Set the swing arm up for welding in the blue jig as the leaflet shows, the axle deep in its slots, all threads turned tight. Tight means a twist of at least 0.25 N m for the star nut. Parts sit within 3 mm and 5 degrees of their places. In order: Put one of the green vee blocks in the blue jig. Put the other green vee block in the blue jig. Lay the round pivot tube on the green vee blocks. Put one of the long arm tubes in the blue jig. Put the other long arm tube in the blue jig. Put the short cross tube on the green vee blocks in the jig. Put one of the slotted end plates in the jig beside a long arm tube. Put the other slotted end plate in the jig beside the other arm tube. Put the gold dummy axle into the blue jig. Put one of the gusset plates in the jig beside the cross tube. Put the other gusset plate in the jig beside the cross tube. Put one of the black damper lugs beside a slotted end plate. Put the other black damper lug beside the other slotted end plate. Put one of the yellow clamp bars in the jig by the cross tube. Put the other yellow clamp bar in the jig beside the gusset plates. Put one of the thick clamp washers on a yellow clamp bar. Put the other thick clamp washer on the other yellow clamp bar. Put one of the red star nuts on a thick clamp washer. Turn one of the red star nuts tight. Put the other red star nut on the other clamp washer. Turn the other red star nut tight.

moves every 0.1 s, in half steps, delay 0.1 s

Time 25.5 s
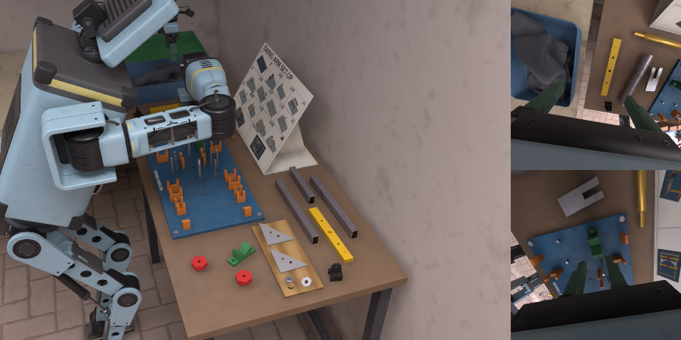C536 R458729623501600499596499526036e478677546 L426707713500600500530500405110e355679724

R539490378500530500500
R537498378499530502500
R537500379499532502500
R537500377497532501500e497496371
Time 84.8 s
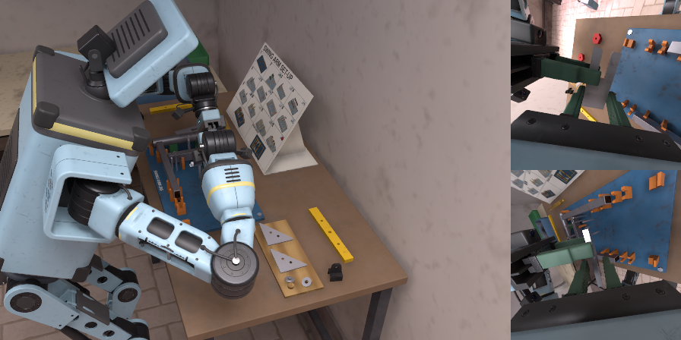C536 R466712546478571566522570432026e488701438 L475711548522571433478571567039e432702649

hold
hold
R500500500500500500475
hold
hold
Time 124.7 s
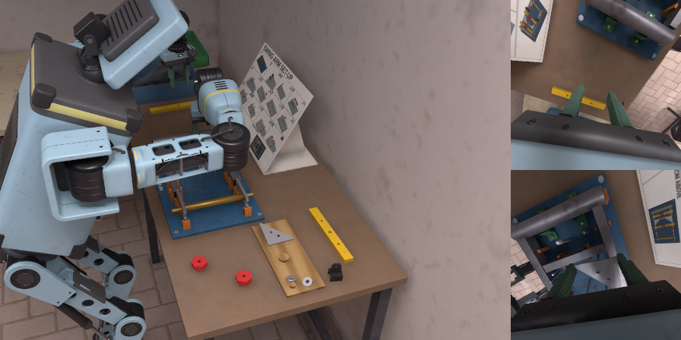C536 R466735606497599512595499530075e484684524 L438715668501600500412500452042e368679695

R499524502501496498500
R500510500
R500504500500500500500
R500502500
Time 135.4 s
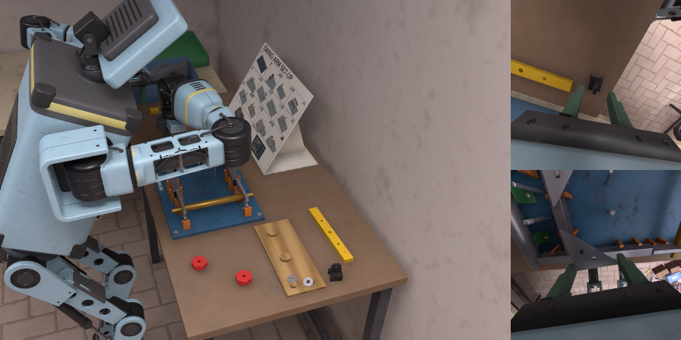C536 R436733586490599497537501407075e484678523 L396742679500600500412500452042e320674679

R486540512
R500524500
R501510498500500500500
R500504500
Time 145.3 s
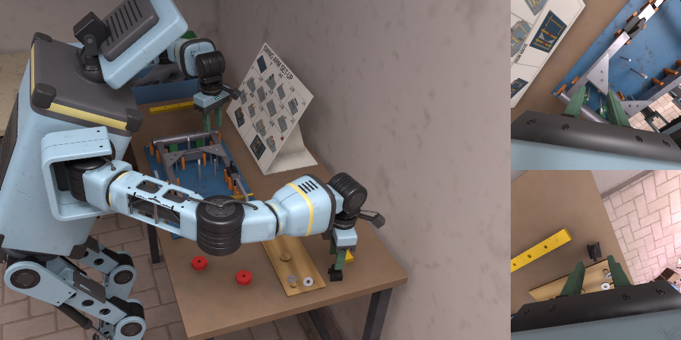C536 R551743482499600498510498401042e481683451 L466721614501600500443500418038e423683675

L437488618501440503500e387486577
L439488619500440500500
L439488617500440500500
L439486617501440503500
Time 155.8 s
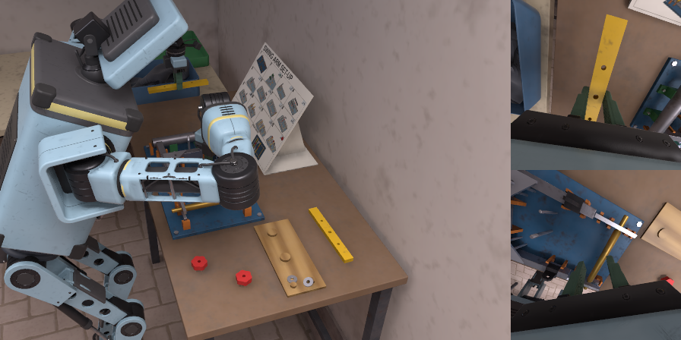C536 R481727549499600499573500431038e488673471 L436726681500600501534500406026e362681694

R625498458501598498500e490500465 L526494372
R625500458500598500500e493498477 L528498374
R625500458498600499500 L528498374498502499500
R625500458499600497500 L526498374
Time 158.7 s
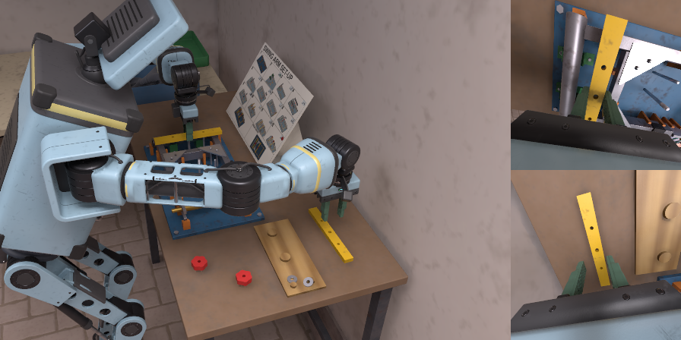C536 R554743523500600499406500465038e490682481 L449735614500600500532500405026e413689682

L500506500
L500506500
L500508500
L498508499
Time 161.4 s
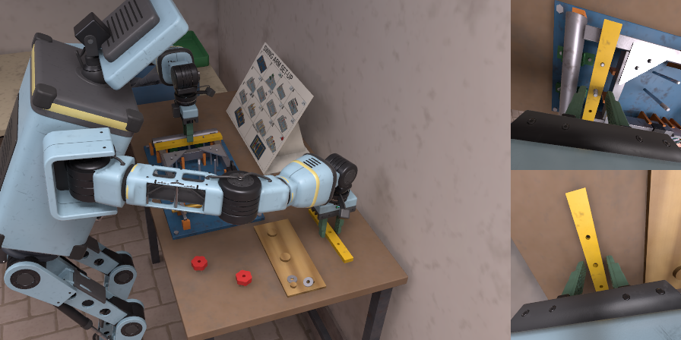C536 R554757521500600498406499465038e490689482 L449731614500600500532500405036e414687682

L500462500
L500480500
hold
hold
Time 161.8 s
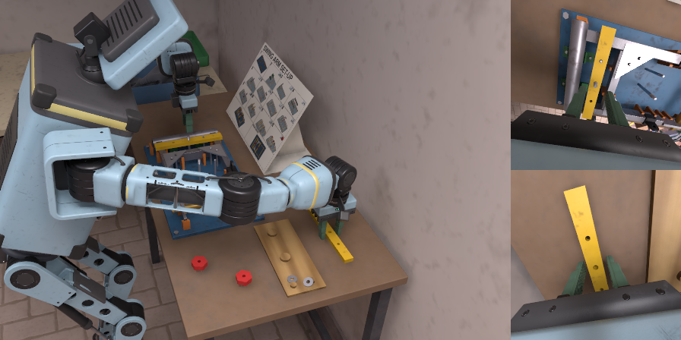C536 R554758521500600498406499465039e490689481 L449726614500600500532500405036e414685681

R500500500500500500461
hold
hold
hold
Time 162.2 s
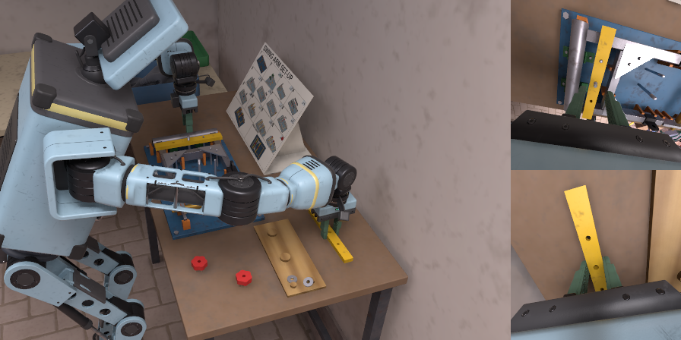C536 R554758521500600498406499465026e490689481 L449726614500600500532500405036e414685681

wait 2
R500486500 L497496516
R499468502 L493492534
R499434504 L486486563
R491406508500496500500 L480482590
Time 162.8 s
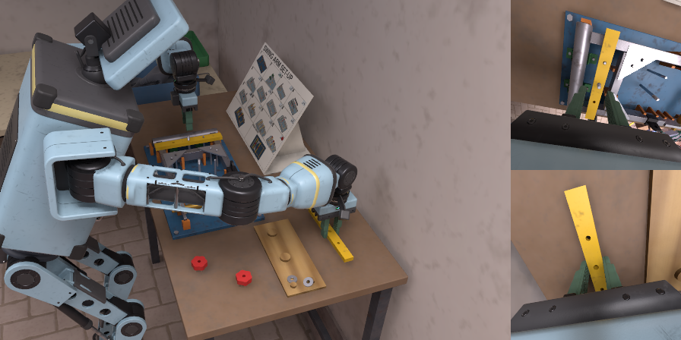C536 R554754521500600498406499465026e490686480 L448725619500600500532500405036e407684685

R476390515500488500500 L475478605e399482541
R457392528500480500500 L475478612
R434412542500470500500 L476476614
R413436554500460500500 L476476614502500501500
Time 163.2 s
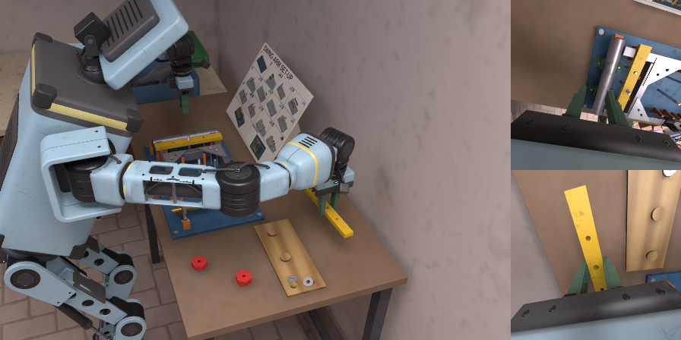C536 R547733526500600498410499455026e489676475 L443720642500600499532499405036e385681693

R401462561500454500500 L477478610
R396482563501452503500 L479480598
R391496566501450503500e501492504 L485484573
R393498566499450502500e502494513 L490490545
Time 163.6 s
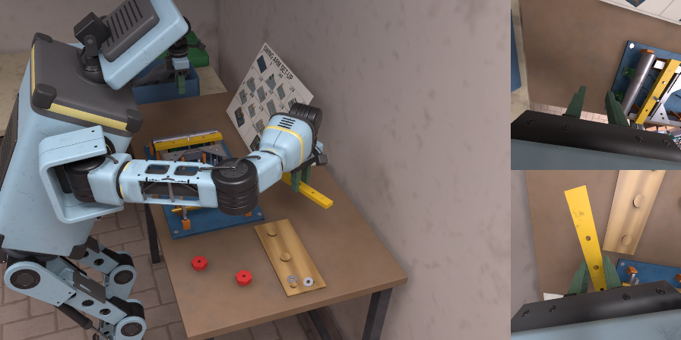C536 R526726539500600498431499428026e488673473 L439715664500600500532500405036e370680695

R393498566500450500500e505496525 L495496522
R393500566502450501500e505498529
R391498566502450501500e506492542 L500498500
R391498564499450502500
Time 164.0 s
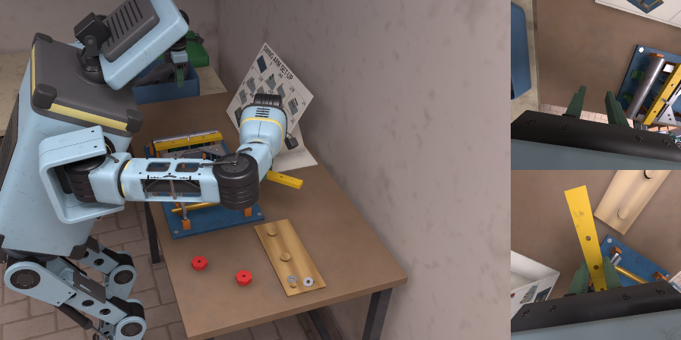C536 R501727555501600498466499406026e490673479 L438714668500600500532500405036e369680695

R393498566499450502500 L500500500
R393500566501450503500
R393500566502450501500
R393502564500452500500
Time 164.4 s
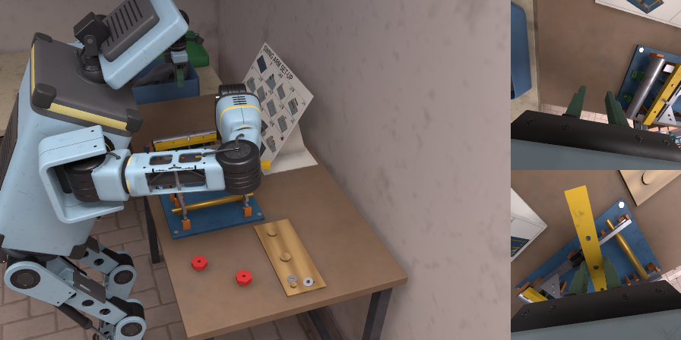C536 R481727567501600499498499400026e490672494 L438714668500600500532500405036e369680695

R401508559500456500500
R417514549501462503500
R448522530501476503500
R477526512500490500500
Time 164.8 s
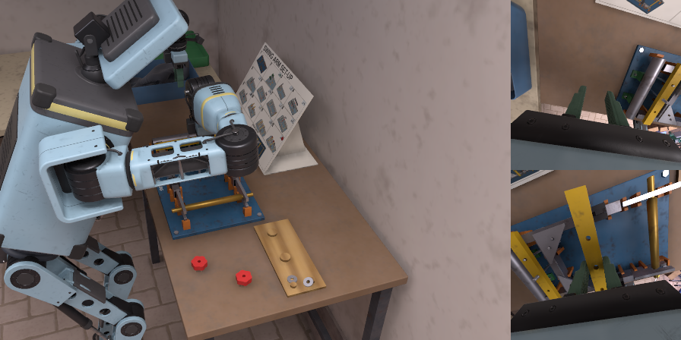C536 R461730579500600499529499404026e489674508 L438714668500600500532500405036e369680695

R495518503
R500508500
R500500500500500500500
R500498500
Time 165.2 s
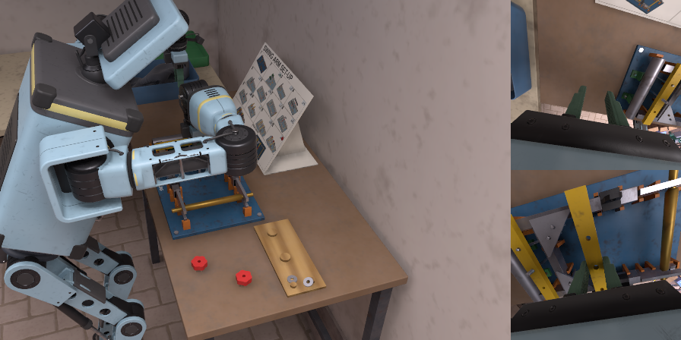C536 R460734580501600499531499405026e489676509 L438714668500600500532500405036e369680695

R500498500
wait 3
R502496501
R505498504
R505500504502498501500
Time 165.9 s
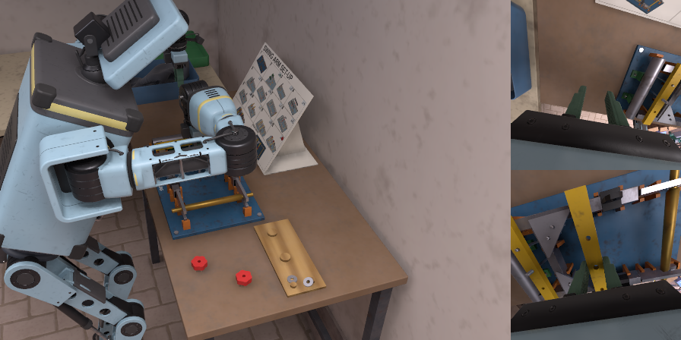C536 R460734580501600499531499405026e489676509 L438714668500600500532500405036e369680695

R501504503
R500506500500500500500
R500506500
R500506500
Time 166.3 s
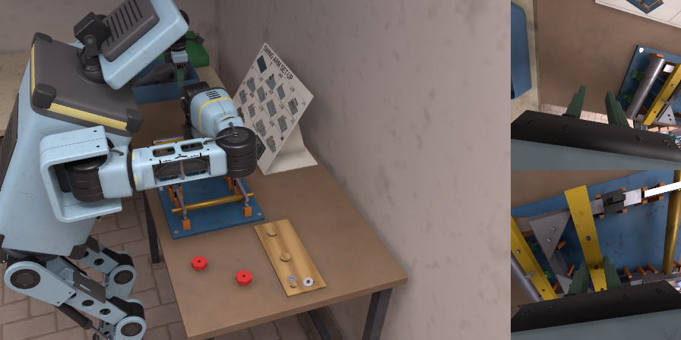C536 R460736581501600499532499405026e489677509 L438714668500600500532500405036e369680695

R500508500
R498508499
R500508500
R500508500
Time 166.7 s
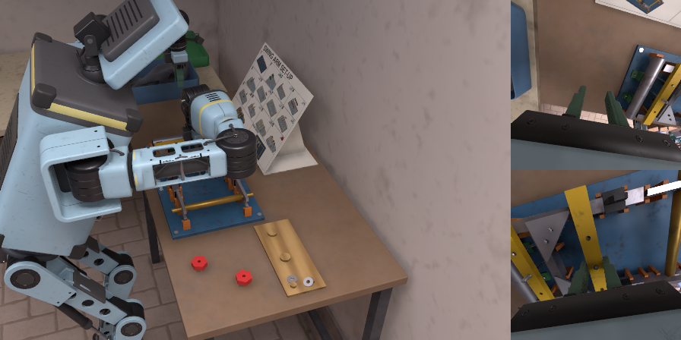C536 R460738581501600499532499405026e489679510 L438714668500600500532500405036e369680695

R500508500
R500506500
R500506500
R500506500
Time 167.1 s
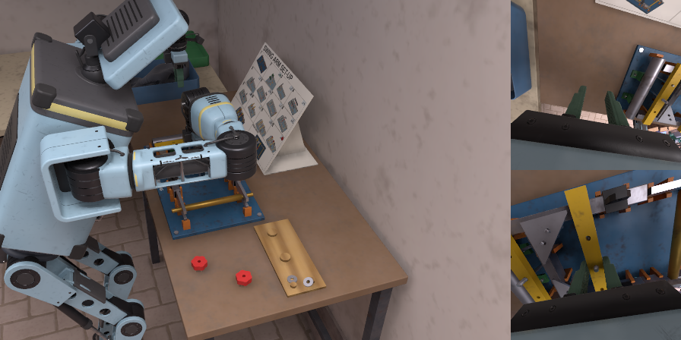C536 R460740581501600499532499405026e489680510 L438714668500600500532500405036e369680695

R500508500
R500506500
hold
hold
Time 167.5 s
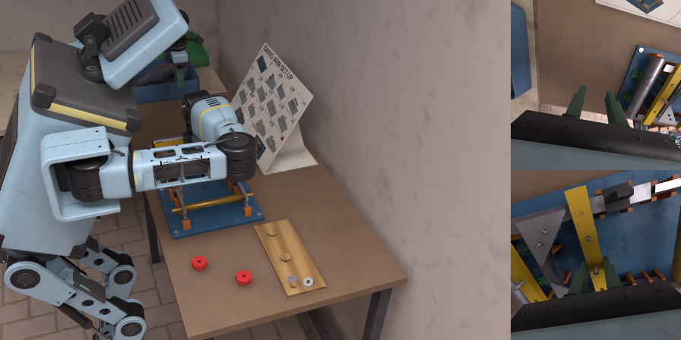C536 R460742581500600499532499405026e489681510 L438714668500600500532500405036e369680695

R500496500
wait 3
R500500500500500500510
hold
hold
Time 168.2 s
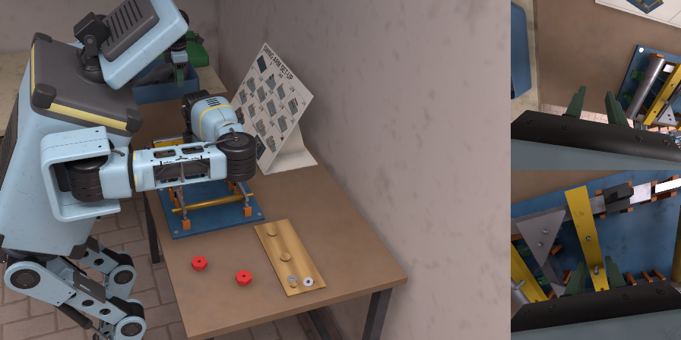C536 R460742581501600499532499405036e489681510 L438714668500600500532500405036e369680695

hold
R500496500
R500482500
R501462496
R508434488503498497500
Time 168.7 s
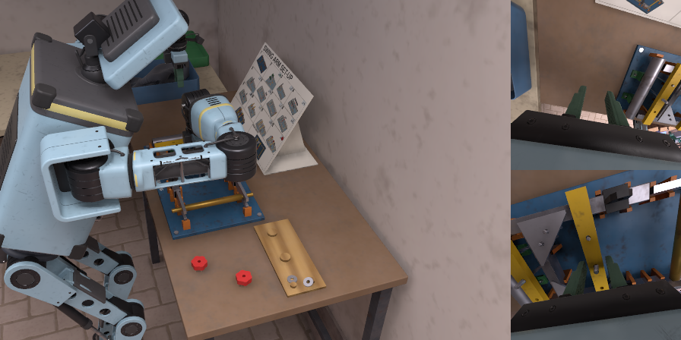C536 R461739581501600499532499405036e489679509 L438714668500600500532500405036e369680695

R525426468504496493500
R550446436509494486500
R570472411511490480504
R580484400512490476500
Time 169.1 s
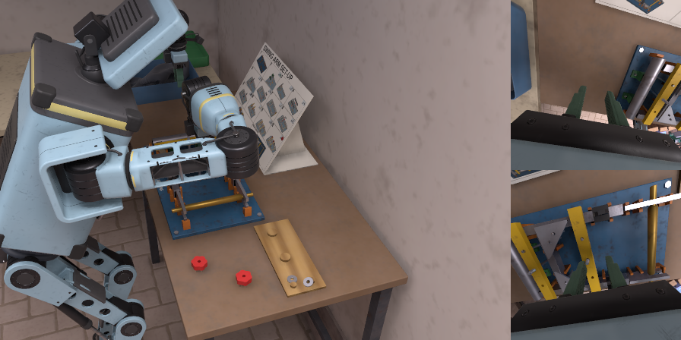C536 R468726571508600504535501406036e490672492 L438715668500600500532500405036e369680695

R582488400512490476500e487492357
R582490400512490476500
R580492400510488474500
R580492400510490474500
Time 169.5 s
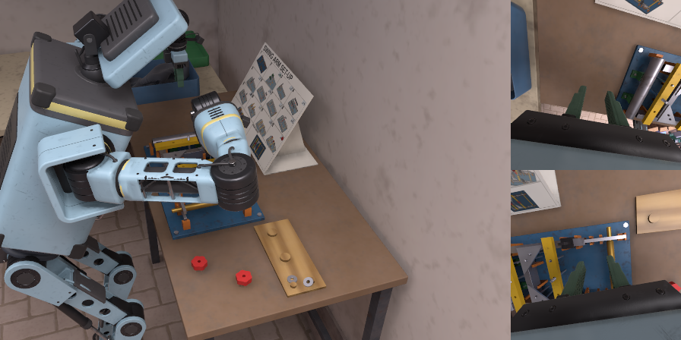C536 R487724547526595516544503410040e485673462 L438714668500600500532500405036e368679695

R580488402510490474500
R575490404508490475500e428512383
R564492418507492479500e433506409
R548492442505496485500
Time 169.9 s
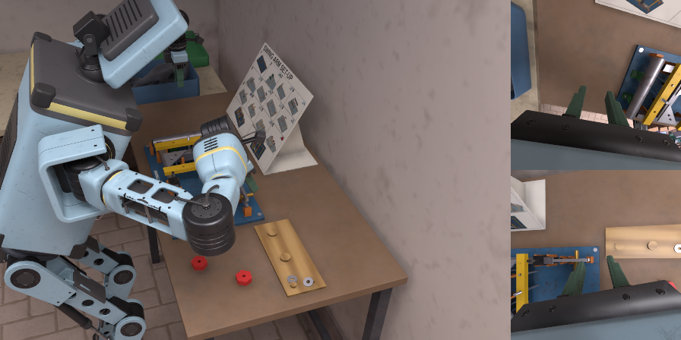C536 R502722528539589524550500414040e470675437 L438715668500600500532500405036e369680695

R527494467503498490500
R513500487
R503500497
hold
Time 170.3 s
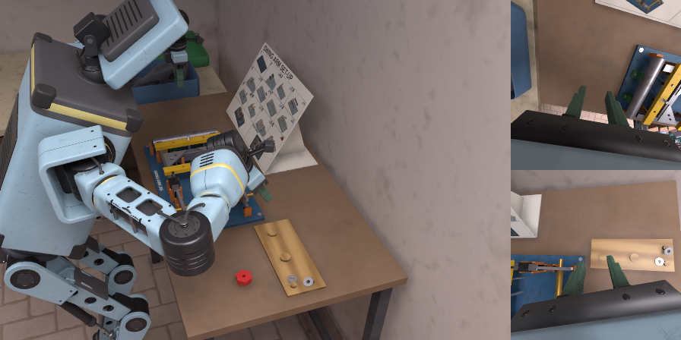C536 R507721522544586526552499415040e466676432 L438714668500600500532500405036e369680695

hold
B499501500
B497507500
B493515500
B489523500
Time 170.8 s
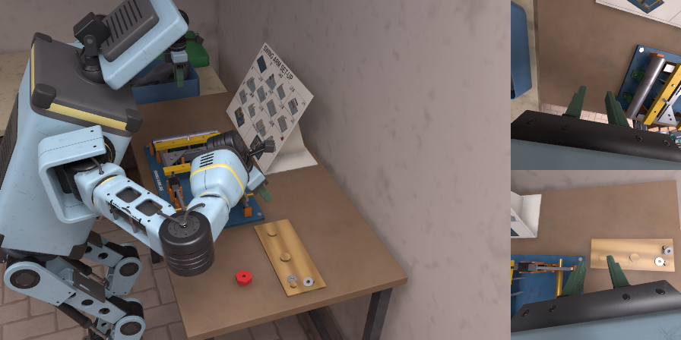C536 R505721524544586526552500415040e464676435 L436714670500600501532501405036e367680697

B487528500
B486530500
B486528500
B488524501
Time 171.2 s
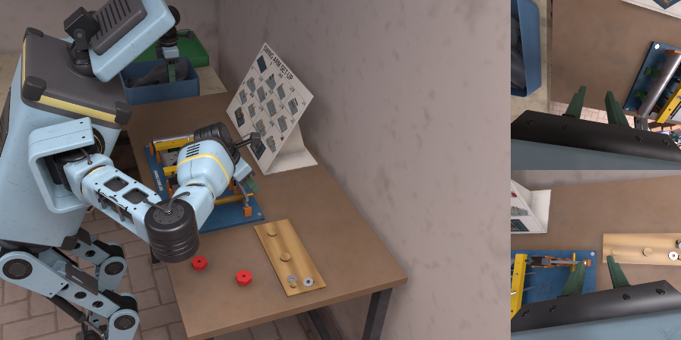C536 R496721533544586526552499415040e455676444 L427714679500600500532500405036e357680707

B491518501
B496509500
hold
hold
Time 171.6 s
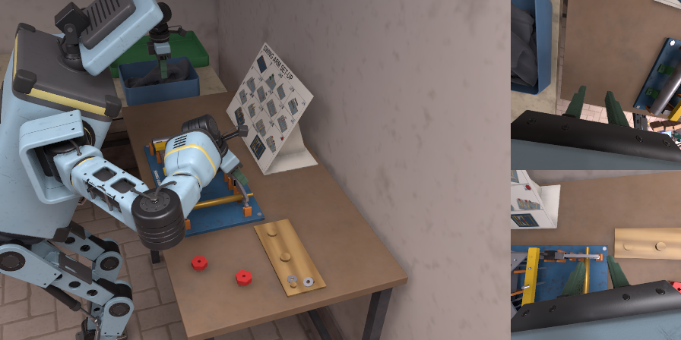C536 R491721539544586526552499415040e451676449 L422715685500600500532500405036e353680711

hold
hold
hold
hold
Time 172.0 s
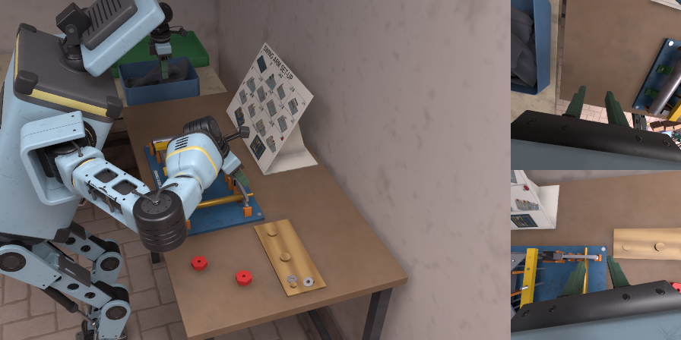C536 R492721538544586526552499415040e452676448 L423714684500600500532500405036e353680711

hold
R509502486
R520502471
R539502445
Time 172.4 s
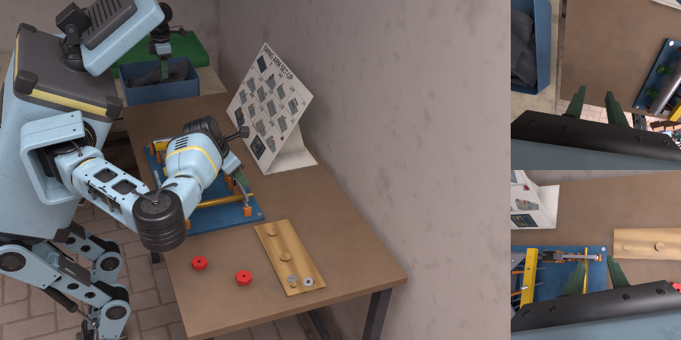C536 R493721536544586526552499415040e449677446 L423714684500600500532500405036e353680711

R555504421
R566506406
R569506402
R570506401
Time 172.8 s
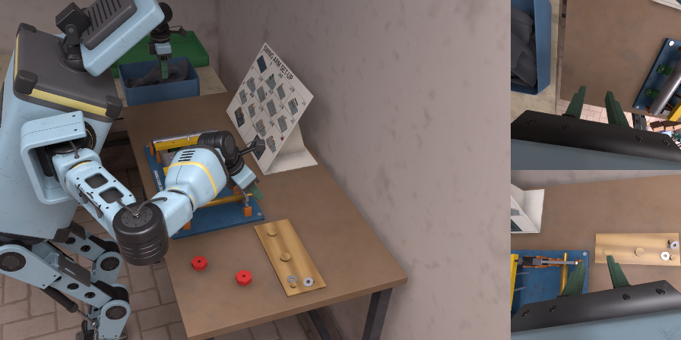C536 R505722519544586526552500415040e440679438 L423714684500600500532500405036e353680711

R568508400
R570506401
R570510401
R569520404
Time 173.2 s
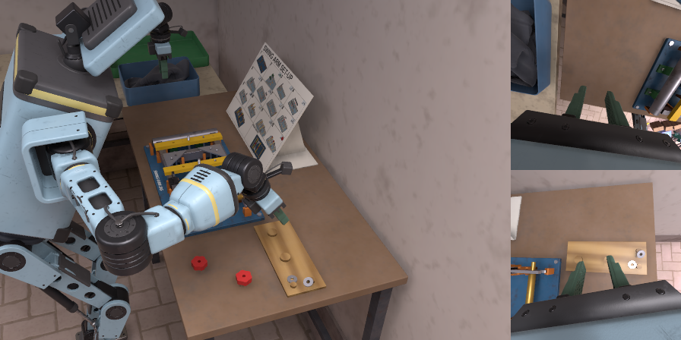C536 R522724495543586526552500415040e435680435 L423714684500600500532500405036e353680711

R564534407e508500502
R554554425e509500505
R541570444
R522566469
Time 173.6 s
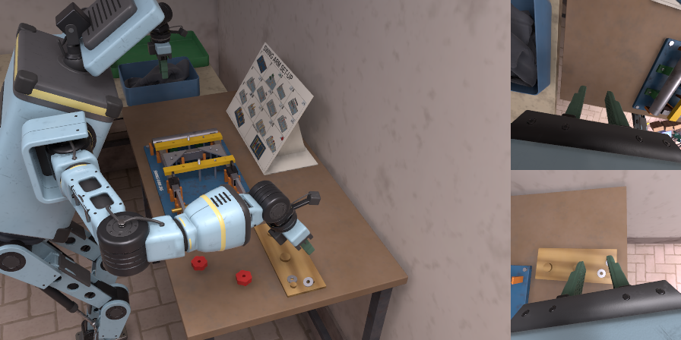C536 R533735478543586526552500415040e437681437 L423714684500600500532500405036e353680711

R508548488
R501526498
R497512501
R499504502
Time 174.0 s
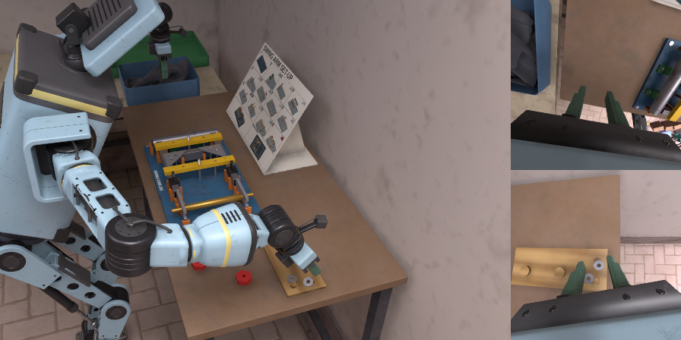C536 R534742476543586526552499415040e438682437 L423714684500600500532500405036e353680711

hold
hold
hold
R499510502496492507500
